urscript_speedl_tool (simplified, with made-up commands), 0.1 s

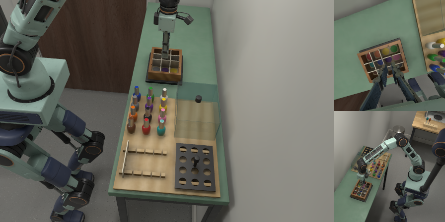R 39 666 898, 0 100 0, -10 0 -99, 16. Camera 779, 5 76 65, 100 -7 0

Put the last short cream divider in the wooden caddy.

speedl(in_tool([-0.016, 0.217, -0.016, 0.01, 0.02, 0.67]), a=5)
rq_move(225)
